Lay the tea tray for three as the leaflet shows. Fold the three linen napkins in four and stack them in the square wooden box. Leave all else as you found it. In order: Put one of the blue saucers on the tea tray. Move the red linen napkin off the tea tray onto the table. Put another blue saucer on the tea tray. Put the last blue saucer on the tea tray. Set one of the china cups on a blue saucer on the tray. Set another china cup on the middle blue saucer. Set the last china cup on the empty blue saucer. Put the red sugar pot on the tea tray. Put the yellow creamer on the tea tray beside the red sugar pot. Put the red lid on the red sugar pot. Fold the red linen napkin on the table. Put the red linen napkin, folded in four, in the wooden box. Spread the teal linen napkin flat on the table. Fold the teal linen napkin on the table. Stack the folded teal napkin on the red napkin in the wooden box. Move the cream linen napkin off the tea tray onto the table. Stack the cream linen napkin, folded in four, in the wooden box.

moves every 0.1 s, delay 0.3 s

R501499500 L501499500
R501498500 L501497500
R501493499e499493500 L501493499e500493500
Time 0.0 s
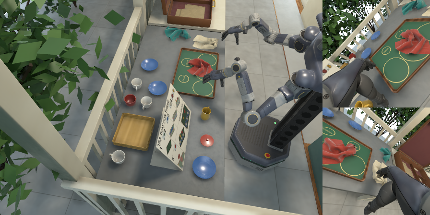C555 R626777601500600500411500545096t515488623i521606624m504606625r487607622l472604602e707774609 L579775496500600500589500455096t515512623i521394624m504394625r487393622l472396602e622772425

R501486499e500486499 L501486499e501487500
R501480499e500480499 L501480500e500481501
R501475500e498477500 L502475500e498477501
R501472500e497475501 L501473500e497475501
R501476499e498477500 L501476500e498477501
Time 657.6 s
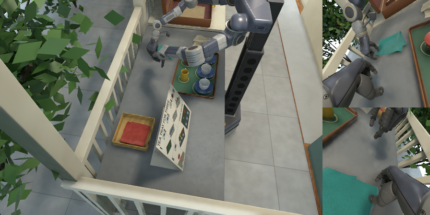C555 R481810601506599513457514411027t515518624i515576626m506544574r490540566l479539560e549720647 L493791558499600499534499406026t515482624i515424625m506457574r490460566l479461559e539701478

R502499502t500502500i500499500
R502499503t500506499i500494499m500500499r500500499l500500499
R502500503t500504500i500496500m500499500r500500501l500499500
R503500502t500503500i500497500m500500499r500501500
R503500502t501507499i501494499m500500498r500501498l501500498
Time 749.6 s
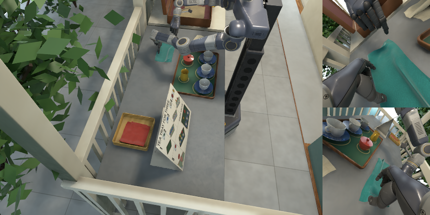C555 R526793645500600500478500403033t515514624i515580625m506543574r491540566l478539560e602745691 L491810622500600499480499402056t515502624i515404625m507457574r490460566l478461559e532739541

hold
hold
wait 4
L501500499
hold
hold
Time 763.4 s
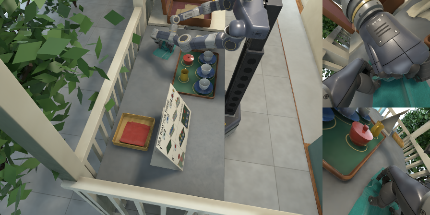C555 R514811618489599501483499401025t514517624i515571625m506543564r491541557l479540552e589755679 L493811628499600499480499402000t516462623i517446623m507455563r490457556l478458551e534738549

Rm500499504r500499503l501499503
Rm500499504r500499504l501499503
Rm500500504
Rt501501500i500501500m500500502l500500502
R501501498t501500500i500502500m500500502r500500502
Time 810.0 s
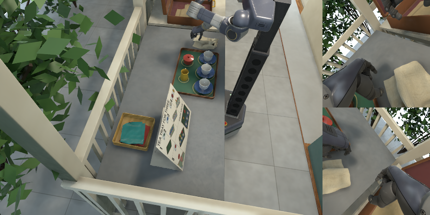C555 R569774683518598503403518481030t515516624i515578625m506544574r490540566l478539559e660704700 L566800635499600499593501462029t515484624i515422625m506457574r490460566l479461559e548703580

R501499499500501501500 L503514498
L502509498
R501499499500500500500 L501505499e500509498
L500502499e499508497
hold
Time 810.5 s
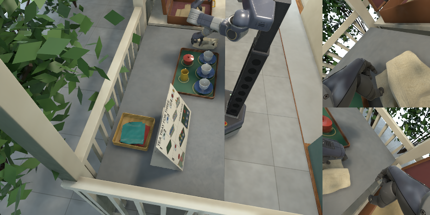C555 R569774683517599503403517482030t515516624i515578625m506544574r490540566l478539559e660704700 L568811634499600499591500460029t515484624i515422625m506457574r490460566l479461559e550713580

hold
hold
L501501498
L502501497t501501500
L502502496
L502502496
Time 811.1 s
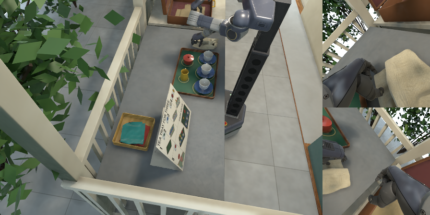C555 R569774683517598503403517481030t515516624i515578625m506544574r490540566l478539559e660704700 L568811634499600499591501460029t515484624i515422625m506457574r490460566l479461559e549715579

L502502497
Lt500502501
hold
Lt499502501i499501500
Lt499500500i499503500
Lt499496500i500505500
L500502498t500491499i501509499m500500497r500500498l500500498
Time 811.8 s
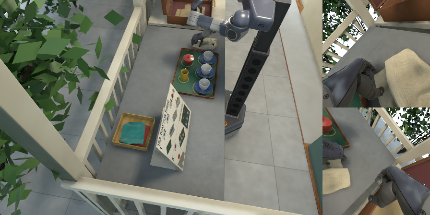C555 R569774683517598503403517481030t515516624i515578625m506544574r490540566l478539559e660704700 L569811634499600499591500460028t516482625i515422625m506457574r490460566l479461559e549715579

L499502499t501489498i502511498r500500497l501500497
L498502499t500489498i501510498m500500497
L497502500t501491498i501506499m500500497r500500497l501499497
L497501500t500494499i500504500m500500497r500500497
Lt500495500i500503500m500500497l500500498
L499500499t500496500i500503500m500500497r500500497l500500498
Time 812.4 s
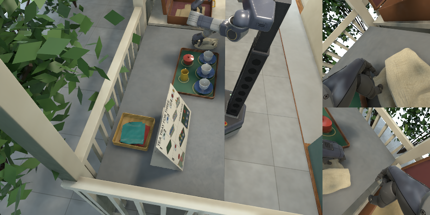C555 R569774683517598503403517481030t515516624i515578625m506544574r490540566l478539559e660704700 L568812634499600499591500460011t515472623i516435624m506457570r490460562l479461556e549715578

L499500499t500496500i500503500m500500497l500500498
L498500500t500495499i500504499m500500497r500499497l500499498
L498500500t500495499m500500497l500499498
L498500500i500503499m500499498
Lt500497500i500502500r499499499l500499499
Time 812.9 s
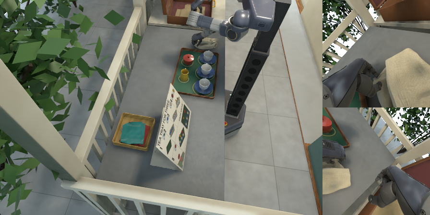C555 R569774683517598503403517481030t515516624i515578625m506544574r490540566l478539559e660704700 L567812634499600499591500460003t516467623i516439624m507457566r491460559l479460553e549715578

L499500500i500502500m500498499
L499500500i500502500r499499499
L499500499t500497500i500503500r500498499
L499500499
Lt500496499i500503499
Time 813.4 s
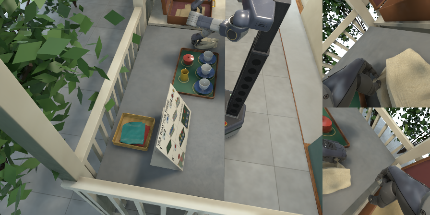C555 R569774683517598503403517481030t515516624i515578625m506544574r490540566l478539559e660704700 L566812635499600499591501460000t515462622i516442623m507455563r490459557l478459551e548715578

Li500503499
Lt500499500i500501500
Lt500500501i500500501m500501501r500500501
Lt500501501m500501502l500500501
Lt501500500i500501500m500501503r500501502l500501502
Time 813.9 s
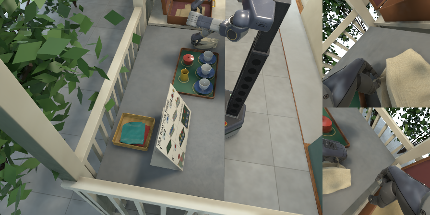C555 R569774683517598503403517481030t515516624i515578625m506544574r490540566l478539559e660704700 L566812635499600499592501460000t515461623i516444624m507456564r490457557l478458552e548715578

Lt501496499i501505499m500500501l500500501
Lt501495499r499500500
Lm500499499r500499498l500499499
Lt500494498i500505498m500499499r500499498
Li500506498
Li501506498m500500499l501500499
Lt501494498
hold
L500499499
L498497498
L496493498500499500500
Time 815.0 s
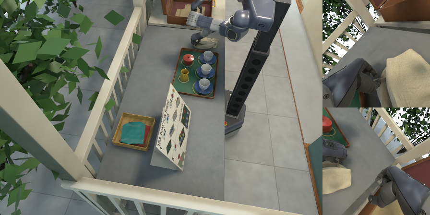C555 R569774683517598503403517481030t515516624i515578625m506544574r490540566l478539559e660704700 L566811635499600499592501460000t515460623i517445624m507455563r490457556l478458551e548715578

L494490497500498500500e497491499
L492488496500498500500
L489487494500498500500
L487486492500497500500
L485486490500497500500
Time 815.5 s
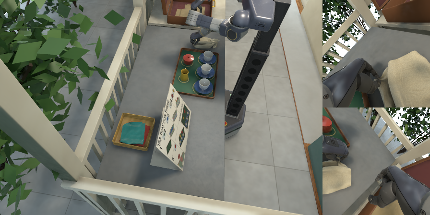C555 R569774683517598503403517481030t515516624i515578625m506544574r490540566l478539559e660704700 L563808634499600499592501462000t515460623i517445624m507455563r490457556l478458551e546711576

L484486488500497500500
L482486488500497500500e489486485
L481487487500497500500e491485487
L480487487500496500500e491489485
L480489487500496500500e491491484
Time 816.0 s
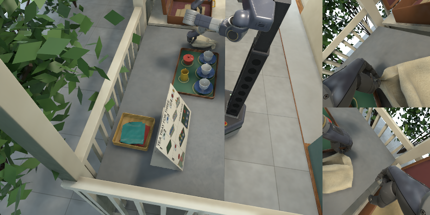C555 R569774683517598503403517481030t515516624i515578625m506544574r490540566l478539559e660704700 L553800629499600499595500467000t515460623i517445624m507455563r490457556l478458551e540705569

L480491487500497500500e491492484
L480492487500497500500e493492485
Re498503500 L482492489500497500500
L487495492500498500500
L492497494500498500500
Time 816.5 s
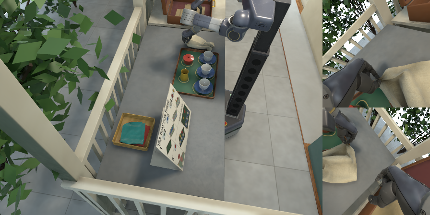C555 R569774683517598503403517481030t515516624i515578625m506544574r490540566l478539559e660704700 L542795623499600499596500473000t515460623i517445624m507455563r490457556l478458551e536699561

L496497497
hold
hold
hold
hold
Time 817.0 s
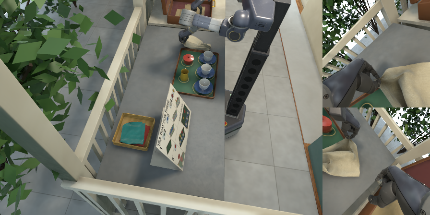C555 R569774683517598503403517481030t515516624i515578625m506544574r490540566l478539559e660705700 L538793621500600499597500476000t515460623i517445624m507455563r490457556l478458551e534698557

hold
L500500499
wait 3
R500501497500502500500 L501499498500501500500
R500503496500504501500 L500499498500502500500
R500506494501507502500 L499498498501504501500
R500509493501509502500 L499498498501505500500
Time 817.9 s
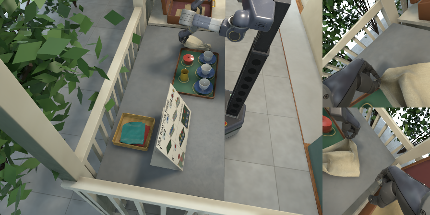C555 R569775683517598503403517483030t515516624i515578625m506544574r490540566l478539559e660705700 L538793621500600498597500475000t515460623i517445624m507455563r490457556l478458551e534698557

R500510492500511502500 L499497497500505500500
R500511492500512502500 L498497496500506500500
R500511492500512502500 L499497497500506500500e499492496
R500511491500512502500 L499497497500506500500
R500511492501512502500 L499497497500506500500
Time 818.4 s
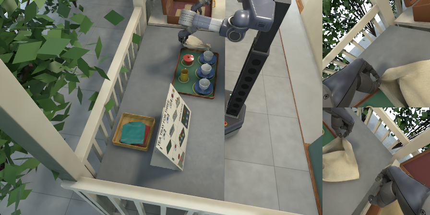C555 R568780680514599500401514500030t515516624i515578625m506544574r490540566l478539559e661709699 L537792620499600499594500467000t515460623i517445624m507455563r490457556l478458551e533696554

R500511491501512502500 L498498497500506500500
R500511491500512502500 L498497497500506500500
R499511491500512502500 L499497497500507500500
R499511491501512502500 L499498497500506500500
R499511491502512502500e496525493 L499498497500506500500e498502489
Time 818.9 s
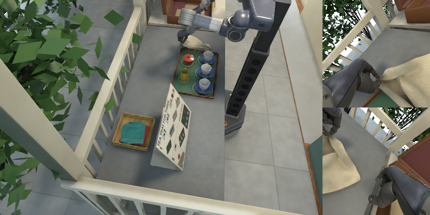C555 R567787675510600497404510525030t515516624i515578625m506544574r490540566l478539559e661719697 L536791619499600499589500455000t515460623i517445624m507455563r490457556l478458551e532693551

R499511491502512502500e495524493 L499498497501507500500
R499511491501512502500e495524491 L499498497501507500500e497504487
R499511491501512502500e495524490 L498497498500506500500
R499512490502512502500e494524489 L499498498500506500500
R499511490502511502500 L498498497500506500500
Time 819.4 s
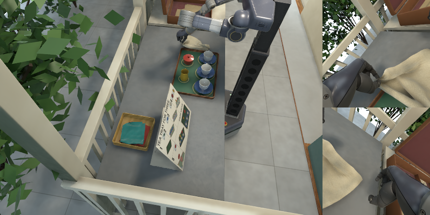C555 R566793671505600498411506545030t515516624i515578625m506544574r490540566l478539559e659733693 L535790618499600499583500445000t515460623i517445624m507455563r490457556l478458551e531693545

R499511491501511502500 L499498497500507500500
R500511492501511502500 L499498498500506500500
R500510492501510501500 L499498498500505500500
R500507493501508501500 L499498498500504500500
R500504496501505501500 L500499498501503500500
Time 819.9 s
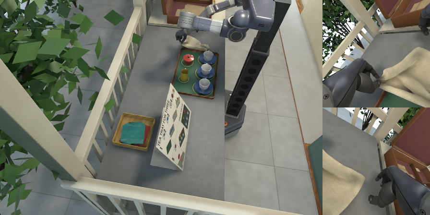C555 R565799667501600499423502564030t515516624i515578625m506544574r490540566l478539559e656745686 L534789617499600499576500435000t515460623i517445624m507455563r490457556l478458551e530692542

R500502498
hold
L501499499
R501499499
hold
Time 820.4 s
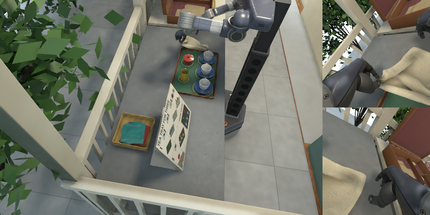C555 R565802665500600500428500570030t515516624i515578625m506544574r490540566l478539559e654749683 L534789617499600499573500432000t515460623i517445624m507455563r490457556l478458551e530691540

R500498500 L500496500
R499498501499499501500 L499493502499499499500
R498498503498497502500 L498488504499498499500
R498497504497496502500 L497483506499497499500
R497496505497495503500 L496480506499496499500
R496496505497495503500 L496479506499495499500e504484505
R496496505497495503500 L496478507500495499500e505484506
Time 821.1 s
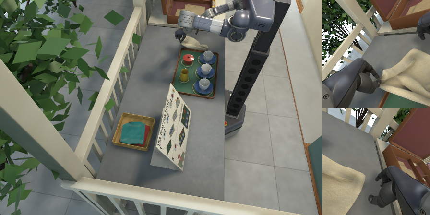C555 R564801666498600498426500567030t515516624i515578625m506544574r490540566l478539559e656747684 L533785618500600498575499434000t515460623i517445624m507455563r490457556l478458551e531687541

R496495505497495503500 L495477507499496499500
R496496504496495503500 L495476507499496499500
R496496503496495503500 L495475507499495499500
R496496503496495502500 L495475507499495498500e505488504
R495496503497495502500 L495475507499495498500
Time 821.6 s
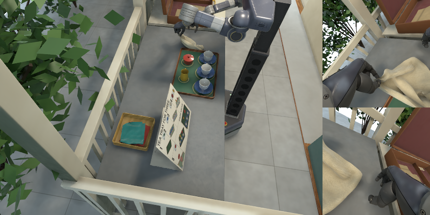C555 R561799669494599491420500560030t515516624i515578625m506544574r490540566l478539559e660742687 L530773623502600496580496440000t515460623i517445624m507455563r490457556l478458551e533679543

R495497502497495503500 L496475507499495498500e502496502
R495497501496495503500 L496474507499495498500e499502500
R496496501496495502500 L495474506499495498500
R495496501496495502500 L495475506499495498500
R495497501496495502500 L497474506499496498500
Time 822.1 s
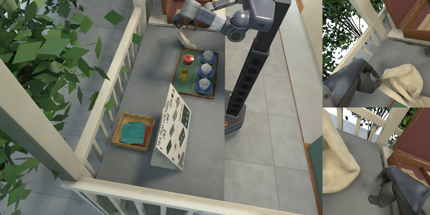C555 R558798671490598483414500551030t515516624i515578625m506544574r490540566l478539559e661737690 L527758628507600495586492449000t515460623i517445624m507455563r490457556l478458551e535675544

R496497501496495502500 L497474506499496498500e501499503
R496497500497495502500 L496476505499496499500e499504503
R496497501497496502500 L497479503499496499500
R497497500497497502500 L498484502500497499500
R499498500 L499489501500498499500
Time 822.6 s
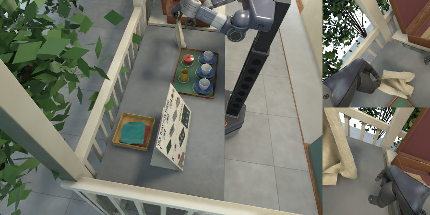C555 R555796672489596475409500542030t515516624i515578625m506544574r490540566l478539559e659730694 L525744632510599493589488457000t515460623i517445624m507455563r490457556l478458551e535674546

R500499499 L500494500
hold
hold
hold
hold
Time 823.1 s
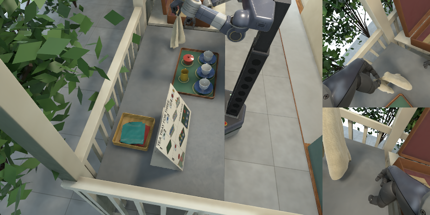C555 R554796672488595472408500540030t515516624i515578625m506544574r490540566l478539559e659728695 L524740633512599493591486460000t515460623i517445624m507455563r490457556l478458551e536673547

hold
hold
hold
hold
hold
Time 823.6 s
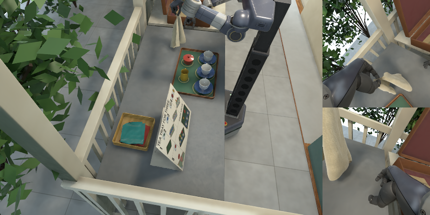C555 R554796672488595472408500540030t515516624i515578625m506544574r490540566l478539559e659728695 L524740633512599493591486460000t515460623i517445624m507455563r490457556l478458551e536673547

hold
hold
hold
hold
hold
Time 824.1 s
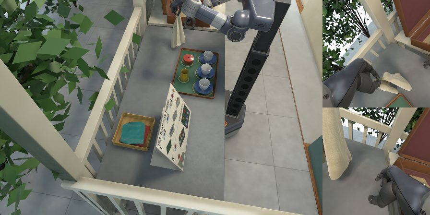C555 R554796672488595472408500540030t515516624i515578625m506544574r490540566l478539559e659728695 L524740633512599493591486460000t515460623i517445624m507455563r490457556l478458551e536673547

hold
hold
hold
hold
hold
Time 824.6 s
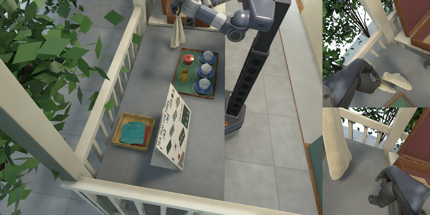C555 R554796672488595472408500540030t515516624i515578625m506544574r490540566l478539559e659728695 L524740633512599493591486460000t515460623i517445624m507455563r490457556l478458551e536673547

hold
hold
hold
hold
hold
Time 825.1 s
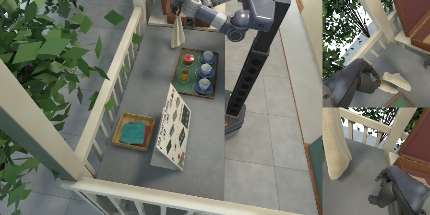C555 R554796672488595472408500540030t515516624i515578625m506544574r490540566l478539559e659728695 L524740633512599493591486460000t515460623i517445624m507455563r490457556l478458551e536673547

hold
hold
hold
hold
hold
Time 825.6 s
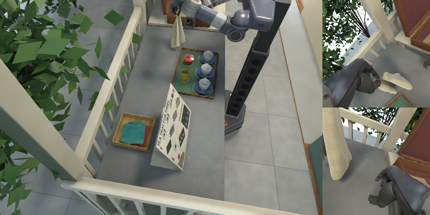C555 R554796672488595472408500540030t515516624i515578625m506544574r490540566l478539559e659728695 L524740633512599493591486460000t515460623i517445624m507455563r490457556l478458551e536673547

hold
hold
hold
hold
hold
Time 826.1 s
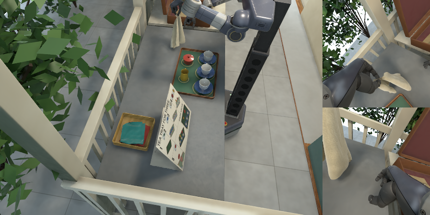C555 R554796672488595472408500540030t515516624i515578625m506544574r490540566l478539559e659728695 L524740633512599493591486460000t515460623i517445624m507455563r490457556l478458551e536673547

hold
hold
hold
hold
hold
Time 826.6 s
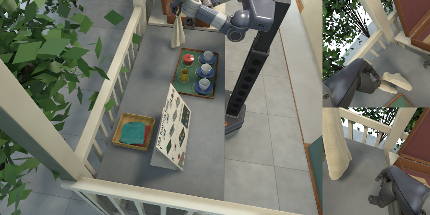C555 R554796672488595472408500540030t515516624i515578625m506544574r490540566l478539559e659728695 L524740633512599493591486460000t515460623i517445624m507455563r490457556l478458551e536673547

R499499499499499500500 L500499499500502500500
R498499498498498501500e493489506 L500499499500504500500
R497499498496496501500e491485508 L500499498501506501500
R496498497495495501500 L500499498501508501500
R495497497494495502500 L500498499501510501500
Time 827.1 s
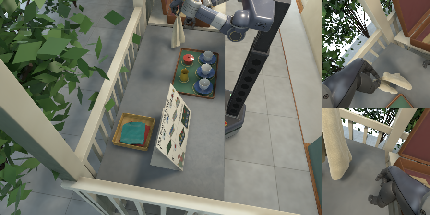C555 R553796672488595470408500538030t515516624i515578625m506544574r490540566l478539559e657725696 L524739633512599493589486457000t515460623i517445624m507455563r490457556l478458551e536674546

R494497498494495502500e483477509 L500498499501511500500
R494498499494495502500e485484506 L500498499501512500500
R493497499494496502500e491497502 L500498499500512501500
R493497498494496502500 L500498499500511501500
R493497497494495502500 L501498499501511501500
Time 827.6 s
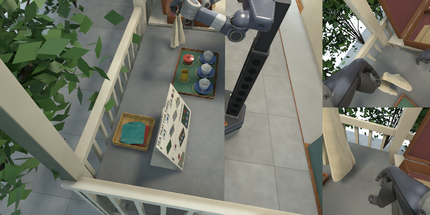C555 R550795671488590459404501529030t515516624i515578625m506544574r490540566l478539559e651716701 L523739633509599492580488441000t515460623i517445624m507455563r490457556l478458551e534675542

R494497497494495502500 L500498498501511501500e498502493
R494497497494494502500 L499498498501511500500
R494498496493494501500 L499498498501511500500
R493498496493495501500 L499499498501511500500
R493498496494495501500 L498499498501511500500
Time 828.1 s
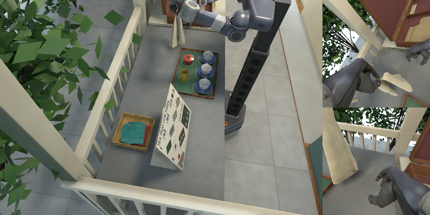C555 R546793670490584446402500519030t515516624i515578625m506544574r490540566l478539559e651726697 L523738633506599491563489423000t515460623i517445624m507455563r490457556l478458551e533677538

R494498495495495500500 L499498498501512500500
R495497495494495500500 L499498498501512501500
R494497495494495501500 L499498498501511501500
R494498495494495501500 L499498497501511500500e498506496
R494498495494495500500 L498498497501511500500
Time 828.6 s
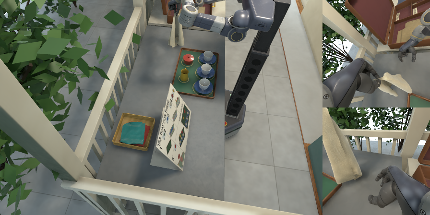C555 R542792668495577437401501510030t515516624i515578625m506544574r490540566l478539559e647734695 L521738633503600491547491412000t515460623i517445624m507455563r490457556l478458551e531681535

R494498495494495500500 L498498498501510500500
R495498496495496501500 L499499498501509500500
R497498497496497501500 L500499498500507500500
R498498497498498500500 L501498498500505500500
R499499498499499500500
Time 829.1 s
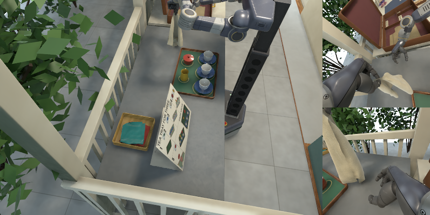C555 R539791666500570428400500501030t515516624i515578625m506544574r490540566l478539559e640738693 L520737632502600492529492405000t516460623i517445624m507455563r490457556l478458551e530685533

R500499499
hold
hold
hold
hold
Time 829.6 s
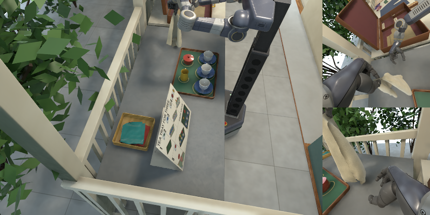C555 R538791665501568427400500499030t515516624i515578625m506544574r490540566l478539559e638739692 L520737632501600492524492403000t516460623i517445624m507455563r490457556l478458551e530686533

hold
hold
hold
hold
hold
